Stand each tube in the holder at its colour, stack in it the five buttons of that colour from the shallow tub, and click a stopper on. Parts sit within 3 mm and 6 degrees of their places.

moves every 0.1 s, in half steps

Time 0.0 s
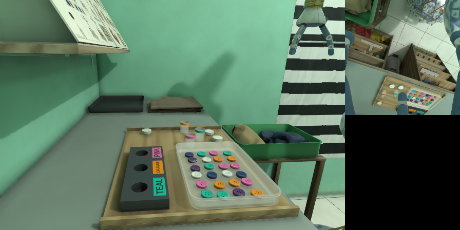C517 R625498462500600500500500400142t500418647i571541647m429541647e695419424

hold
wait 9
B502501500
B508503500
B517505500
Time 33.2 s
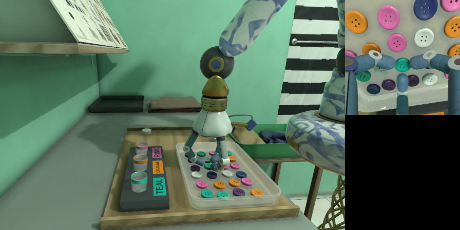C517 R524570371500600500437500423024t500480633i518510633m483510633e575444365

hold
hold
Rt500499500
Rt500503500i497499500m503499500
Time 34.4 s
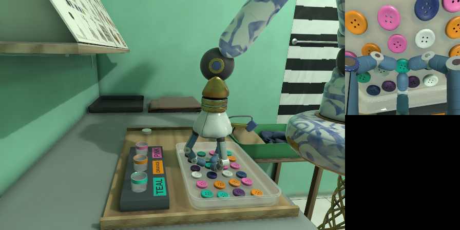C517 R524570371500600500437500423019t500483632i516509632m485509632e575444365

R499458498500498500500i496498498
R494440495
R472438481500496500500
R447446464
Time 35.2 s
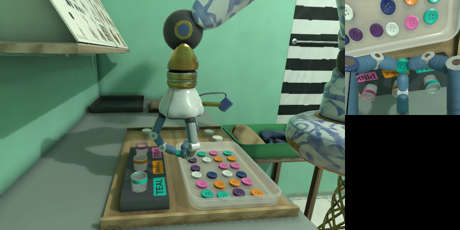C517 R502554355501600500442501418019t500483632i515509632m485509632e573449360

R404496433500494503500
R409498437500494503500
R432508452
R458518471498496501500
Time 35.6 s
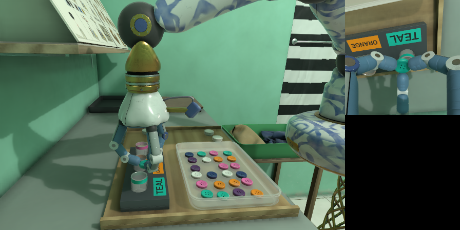C517 R487554345501600501445501417019t500483632i515509632m485509632e562466358

R481516487497498502500
R492508496
hold
hold
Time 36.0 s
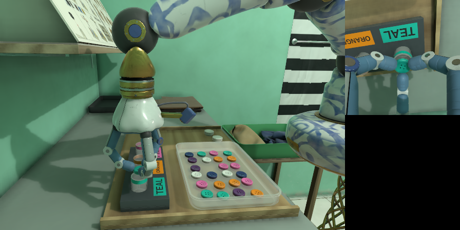C517 R484556343500600500445500416019t500483632i515509632m485509632e560469358

hold
R499508498
R499516498
R497514500i497497498m504497498
hold
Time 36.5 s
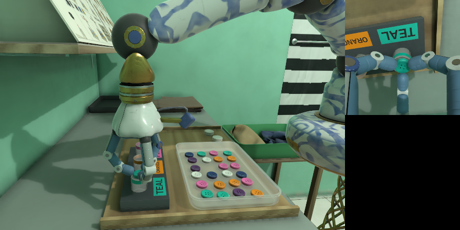C517 R484558342500600500445500416019t500483632i515509632m485509632e560471358

R501500502
hold
hold
Rt500501500i502501499m498501499
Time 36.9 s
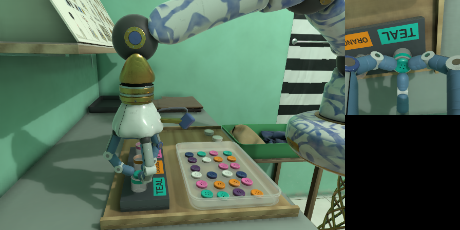C517 R484559343500600500445500416019t500482632i516508632m485509633e560470358

Rt500501500
Rt500500499i503502502m497502502
Rt500499500i503502502m497502502
Ri503502502m497502502
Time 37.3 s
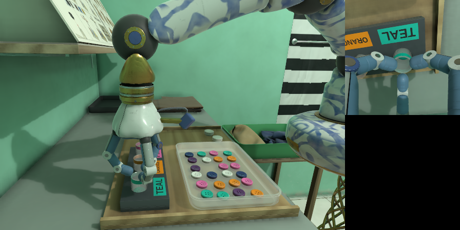C517 R484559343500600500445500416023t500483632i518510633m483510633e560470358

Ri503502502m496502502
Ri503502502
Ri503502502m496502502
Ri503502502m496502502
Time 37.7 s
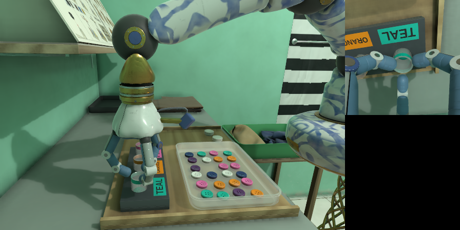C517 R484559343500600500445500416028t500482632i521512635m479512635e560470358

Ri503502502
Ri503502501m496502501
Ri503502501m496502501
R501498502t500498500i494497496m506496496
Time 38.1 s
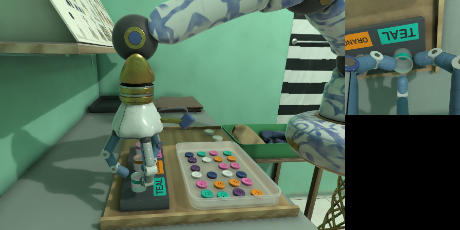C517 R484559343500600500445500416034t500482632i525514637m475515637e560470358

R509488506i493496496
R521480512500498500500
R548484527500496500500
R573496541500496500500e548426495
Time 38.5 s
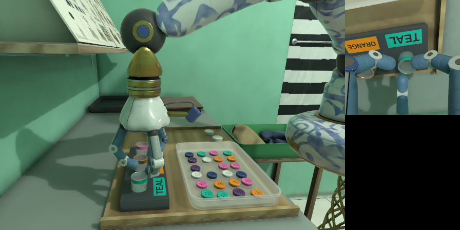C517 R488556346499600500447499415025t500480632i518510633m482510633e563463358

R589502550500496500500
R590504552502494499500
R590504552500494497500
R588504553500496497500
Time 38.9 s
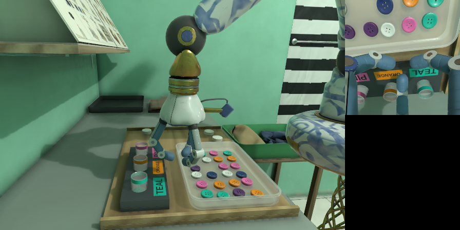C517 R507557356499600499450499414025t500480632i518510633m482510633e574448360

R591504553502496499500
R590504552502494499500
R586506549500494497500e539460524
R577510546500496497500
